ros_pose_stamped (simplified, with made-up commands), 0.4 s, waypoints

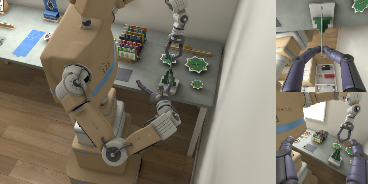R 329 -89 390, -36 93 -7, 93 36 5, 126, tips 0 -74 146, 0 74 147. L 389 220 235, -8 -33 -94, 98 -17 -3, 0, tips 0 7 145, 0 -7 146. Base. Camera 400 -906 1293, -11 63 -77, 98 17 0
right_pose: {position: {x: 0.3293, y: -0.0886, z: 0.3899}, orientation: {x: -0.397, y: -0.614, z: -0.401, w: 0.552}}
right_gripper: {position: 0.1261}
right_thumb: {thumb_x: 0.0000, thumb_y: -0.0744, thumb_z: 0.1461}
right_index: {index_x: 0.0000, index_y: 0.0736, index_z: 0.1467}
left_pose: {position: {x: 0.3892, y: 0.2201, z: 0.2345}, orientation: {x: 0.752, y: 0.635, z: -0.141, w: 0.101}}
left_gripper: {position: 0.0000}
left_thumb: {thumb_x: 0.0000, thumb_y: 0.0070, thumb_z: 0.1453}
left_index: {index_x: 0.0000, index_y: -0.0071, index_z: 0.1459}
base: {forward: 0.0000, left: 0.0000, turn_left: 0.000}

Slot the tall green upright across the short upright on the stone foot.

right_pose: {position: {x: 0.3293, y: -0.0886, z: 0.3900}, orientation: {x: -0.397, y: -0.614, z: -0.401, w: 0.552}}
left_pose: {position: {x: 0.3887, y: 0.2206, z: 0.2009}, orientation: {x: 0.752, y: 0.636, z: -0.140, w: 0.101}}
left_thumb: {thumb_x: 0.0000, thumb_y: -0.0045, thumb_z: 0.1396}
left_index: {index_x: 0.0000, index_y: 0.0102, index_z: 0.1373}
base: {forward: 0.0001, left: 0.0001, turn_left: 0.000}
